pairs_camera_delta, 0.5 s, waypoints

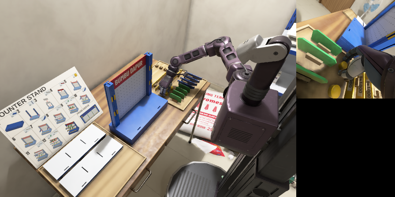R 111 -34 1220, 0 69 72, -66 54 -52, 33, tips 12 17 104, 20 62 105, 5 62 105, -8 33 55, -18 32 50. Base. Camera 873, 0 -70 -72

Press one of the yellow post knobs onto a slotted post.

position x=+0 y=+0 z=+0 grip=-11 thumb thumb_x=+0 thumb_y=+5 thumb_z=+0 index index_x=+0 index_y=-6 index_z=+0 middle middle_x=+0 middle_y=-6 middle_z=+0 little little_x=+0 little_y=+0 little_z=+0
